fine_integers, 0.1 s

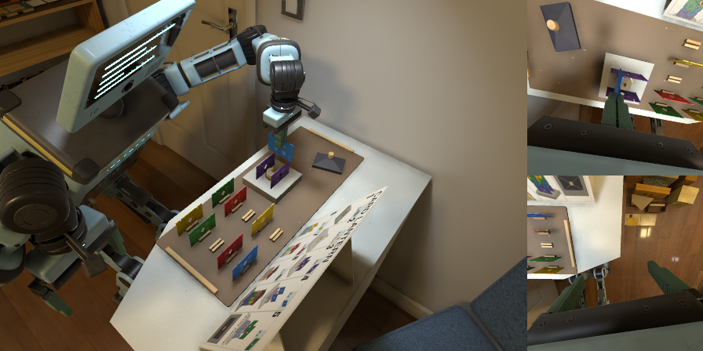R 422 -329 232, 0 0 -100, 0 -100 0, 110. L 529 227 148, 0 0 -100, -25 -97 0, 1. Base. Camera 782 -450 757, -28 64 -72, 90 43 3
42156,-32867,23207,-31412,1,-1,11000,52906,22706,14840,31150,-3953,-41,116,0,0,0

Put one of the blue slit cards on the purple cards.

42165,-32861,23222,-31416,2,0,11000,52885,22904,14840,31159,-3888,-66,16,2,-3,1
